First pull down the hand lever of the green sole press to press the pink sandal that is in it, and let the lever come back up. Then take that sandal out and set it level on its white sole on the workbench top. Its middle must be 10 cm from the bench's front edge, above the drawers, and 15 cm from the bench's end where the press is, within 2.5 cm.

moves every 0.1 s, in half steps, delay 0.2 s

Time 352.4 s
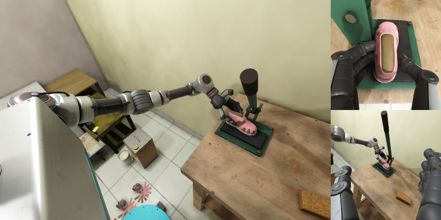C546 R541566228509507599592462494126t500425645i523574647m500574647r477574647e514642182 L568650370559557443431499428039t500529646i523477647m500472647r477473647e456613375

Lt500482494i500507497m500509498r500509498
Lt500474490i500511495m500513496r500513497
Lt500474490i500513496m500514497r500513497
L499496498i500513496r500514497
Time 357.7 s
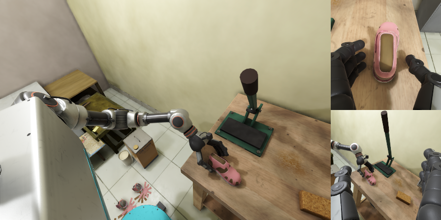C546 R541566228509507599592462494126t500425645i523574647m500574647r477574647e514642182 L535656318559557443430499428075t500547645i523454647m500455647r477454647e421637373

L477476523
L470464529
L465452536
L462444539
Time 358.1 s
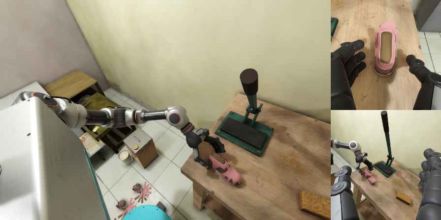C546 R541566228509507599592462494126t500425645i523574647m500574647r477574647e514642182 L530651323559557443431500428075t500548645i523454647m500455647r477454647e417635377

L463440537
L468444530
L476452524e486484520
L483462517
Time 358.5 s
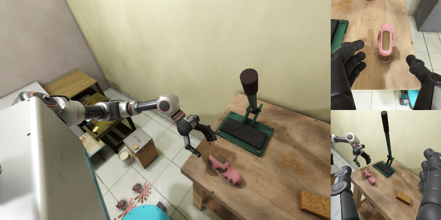C546 R541566228509507599592462494126t500425645i523574647m500574647r477574647e514642182 L522639331559557443431500428075t500548645i523454647m500455647r477454647e411630385

L489474512
hold
L500498500
hold
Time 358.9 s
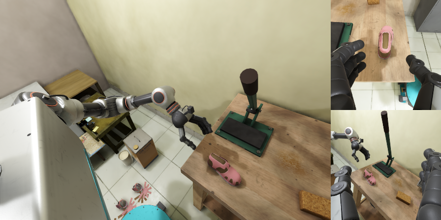C546 R541566228509507599592462494126t500425645i523574647m500574647r477574647e514642181 L519633334559557443430500428075t500548645i523454647m500455647r477454647e410628387

hold
hold
hold
hold
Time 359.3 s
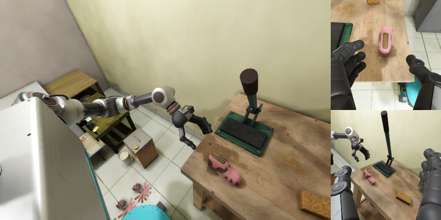C546 R541566228509507599592462494126t500425645i523574647m500574647r477574647e514642181 L519633333559557443430499428075t500548645i523454647m500455647r477454647e410628387

hold
hold
hold
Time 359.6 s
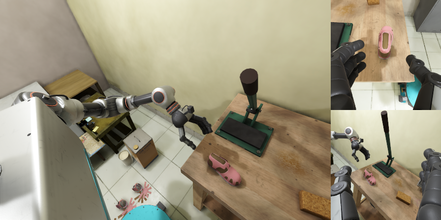C546 R541566228509507599592462494126t500425645i523574647m500574647r477574647e514642181 L519633333559557443430499428075t500548645i523454647m500455647r477454647e410628387

hold
hold
hold
hold
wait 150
done
